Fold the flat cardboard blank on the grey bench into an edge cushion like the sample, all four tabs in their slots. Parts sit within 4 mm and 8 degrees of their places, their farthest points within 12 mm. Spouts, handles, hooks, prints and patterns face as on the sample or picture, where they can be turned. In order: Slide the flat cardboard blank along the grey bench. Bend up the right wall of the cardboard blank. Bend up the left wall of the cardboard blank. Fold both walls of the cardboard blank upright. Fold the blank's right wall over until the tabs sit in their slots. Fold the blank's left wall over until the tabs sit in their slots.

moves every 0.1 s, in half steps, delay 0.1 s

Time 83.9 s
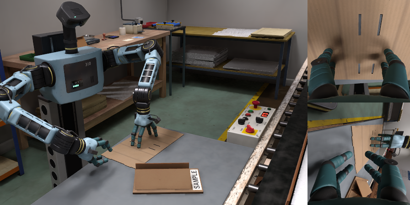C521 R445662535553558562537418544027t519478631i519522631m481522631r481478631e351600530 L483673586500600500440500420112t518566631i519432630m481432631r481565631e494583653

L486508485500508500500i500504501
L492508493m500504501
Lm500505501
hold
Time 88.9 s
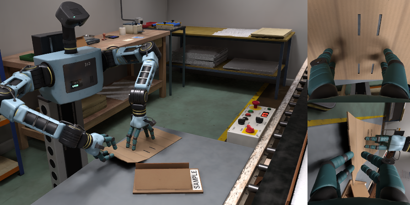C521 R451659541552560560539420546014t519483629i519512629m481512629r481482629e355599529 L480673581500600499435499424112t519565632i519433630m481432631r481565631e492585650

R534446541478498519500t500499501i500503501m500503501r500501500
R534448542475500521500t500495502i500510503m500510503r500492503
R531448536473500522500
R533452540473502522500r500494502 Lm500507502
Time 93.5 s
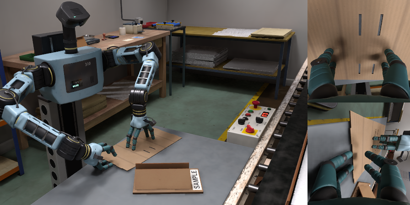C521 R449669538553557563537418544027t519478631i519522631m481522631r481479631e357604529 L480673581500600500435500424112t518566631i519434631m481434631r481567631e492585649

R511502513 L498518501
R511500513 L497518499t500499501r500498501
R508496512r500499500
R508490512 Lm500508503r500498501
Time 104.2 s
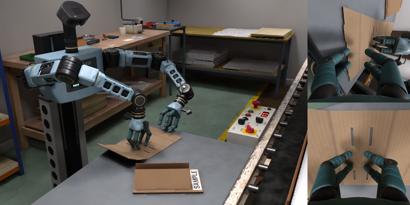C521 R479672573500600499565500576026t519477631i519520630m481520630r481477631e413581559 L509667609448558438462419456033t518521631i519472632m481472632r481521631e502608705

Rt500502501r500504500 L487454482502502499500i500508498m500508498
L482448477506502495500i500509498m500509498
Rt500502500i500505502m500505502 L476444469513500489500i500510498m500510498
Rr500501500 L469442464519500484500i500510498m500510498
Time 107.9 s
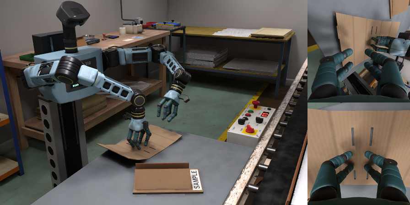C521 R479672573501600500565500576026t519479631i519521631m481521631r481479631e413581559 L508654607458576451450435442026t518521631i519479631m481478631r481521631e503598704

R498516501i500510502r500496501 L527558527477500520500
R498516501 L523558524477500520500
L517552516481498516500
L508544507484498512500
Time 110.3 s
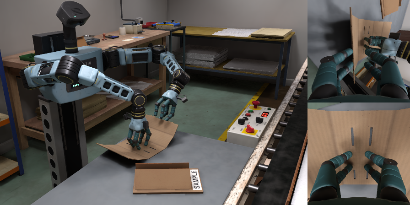C521 R479672573501600500565500576027t519478631i519521631m481521631r481476631e413581559 L503651602455573448452432445026t518521631i519479631m481479632r481521631e504598702

L460460455526500476500m500501499
Ri500508501r500504499 L463468456524500477500
L469476464520498481500
Rm500508501 L478484473514498489500
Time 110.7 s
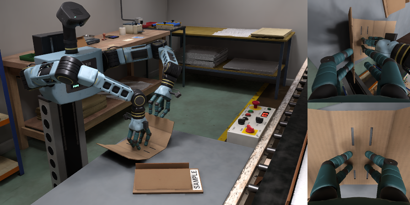C521 R479672573501600500565500576027t519479631i519522631m481522631r481477631e413581559 L498645595465584459445446436026t518521631i519479631m481479631r481521631e504590693

Rr500502500 L495496494506500495500
Rr500499500 L514510515498500501500i500500499
L530524534490500507500m500500499
Rt500499500i500506502m500507502 L538536546486500513500
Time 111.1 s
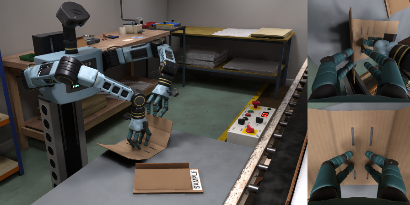C521 R479672573500600500565500576027t519479631i519523631m481522631r481480631e413581559 L497644594468587462443450434026t518521631i519479631m481479631r481521631e504587690

Rr500498501 L542544549483500515500
L538548546483500515500m500500501
Rm500507502 L532546538484500512500i500500501m500500501
Rr500498501 L527540532487500511500
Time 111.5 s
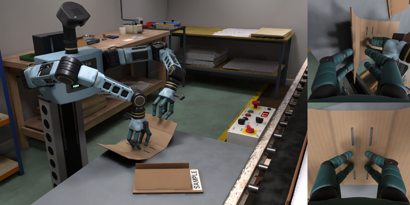C521 R479672573501600500565500576027t519478631i519522631m481522631r481479631e413581559 L503650602461580455448440439026t518521631i519479631m481479631r481521631e504593698

L525526528
L524512526
L518502518
hold
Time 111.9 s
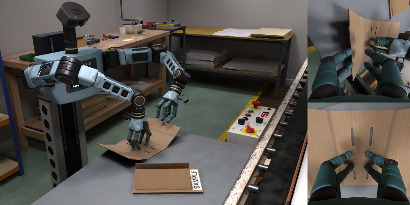C521 R479672573501600500565500576027t519478631i519522631m481522631r481479631e413581559 L507654606458577451450436442026t518521631i519479631m481479631r481521631e503597703

hold
Rt500500501 L500500500
Ri500506502
hold
R498508501m500507502r500497501
R495496498502500499500
R489480492505500496500 L500500500
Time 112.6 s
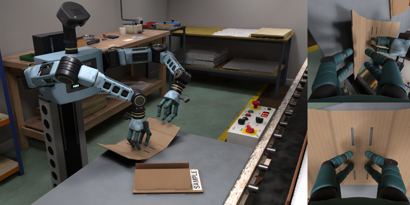C521 R479672573500600500565500576027t519479631i519522631m481522631r481479631e413581559 L508654607458577451450436442026t518521631i519479631m481479631r481521631e503598704

R483464484508500494500m500506502
R470448470511500490500i500499500m500501501r500500499
R455436453517500485500i500496499m500495499r500501500
R440434436523500480500t500500499i500495498m500494498r500502499 L496500500502500499500
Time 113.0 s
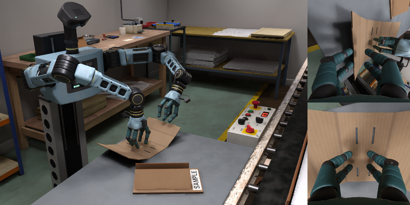C521 R477668571503600503565496576032t519478632i519527633m481528633r481477632e408578555 L509655607458577451450436442026t518521631i519479631m481479631r481521631e503598704

R430436421529500477500
R426444416532500473500i500498499
R426456416533500473500 L498500501501500497500
R428468421535500472500
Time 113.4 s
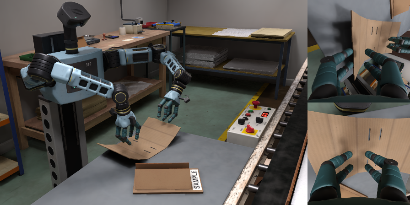C521 R468657560515597517563478574028t519478631i519522631m481522631r481478631e390574542 L508655607458577452450436441026t518521631i519479631m481479631r481521631e503597704

R433476426535500472500
R437486430533500473500 L498500501502500499500
R445496438532500473500
R452512448527500478500 L498502501504500498500
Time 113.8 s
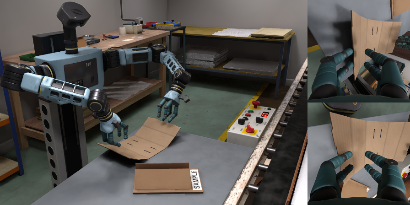C521 R458653548530589534558454568028t519478631i519522631m481522631r481479631e368581532 L508655607459578452449437441026t518521631i519479631m481479631r481521631e503597704

R465530459522500481500e454544489 L498504501
R477542476514500489500 L498512501
R488546490 L497524499
R498538501 L497530499
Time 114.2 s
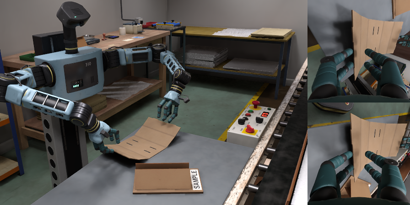C521 R452656541539580546552440561028t519478631i519522631m481522631r481479631e358589530 L508655607460579453449438440026t518521631i519479631m481479631r481521631e503597703

hold
hold
hold
hold
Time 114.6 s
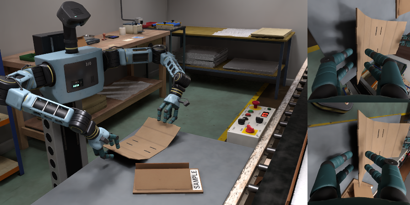C521 R452661541540579547552439560028t519478631i519522631m481522631r481479631e359591530 L508659607460579453449438440026t518521631i519479631m481479631r481521631e504598702

hold
hold
L499498503
L497498504
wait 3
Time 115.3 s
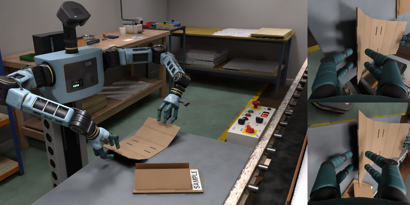C521 R452661541540579547552439560028t519478631i519522631m481522631r481479631e359591530 L508659607460579453449438440026t518521631i519479631m481479631r481521631e503598703

R508510512496500502500 L493510495505500496500
R517520521492498506500 L488522488509500491500
R527530533484498512500 L478534477515500486500
R532536538476500519500e571484508 L473538471522498481500
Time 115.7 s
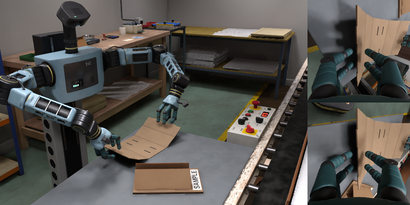C521 R453663543538581545552441561028t519478631i519522631m481522631r481479631e361590530 L507661606462581455447441439026t518521631i519479631m481479631r481521631e504598702

R527534533469500524500e572480511 L473538473528500475500
R518530523467500527500e569484513 L480536483532500471500
R508522512463500529500e565486515 L490530494536500469500
R502518504463500529500 L497526499535500467500
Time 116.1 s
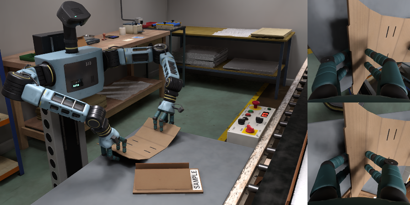C521 R457668547527591532559458570028t519478631i519522631m481522631r481479631e371588531 L504668602473591469441458431026t518521631i519479631m481479631r481521631e505595693

R499514503462500532500 L500520500535500467500e494462425
R501512502462500532500e568484525 L498516501537500466500e490466420
R502510504462500532500 L497512499538500468500e487466418
R503510505462500532500m500499500 L496508495538500468500i500500499
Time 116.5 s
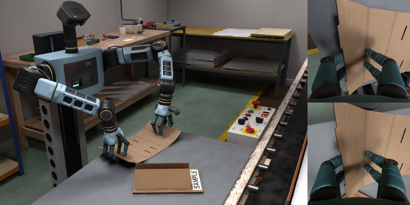C521 R457671547511599513563483575028t519478631i519522631m481522631r481478631e381584534 L504671603489599487436483425028t518522631i519478632m481478632r481522631e504590683

R510506511463500529500 L490504489536500469500m500500499
R515502517465500528500i500499500 L485502483534500470500
R519500522471500523500 L480500477528500475500i500501499m500501499
R522500527478500519500i500501501r500501500 L476500474522500481500
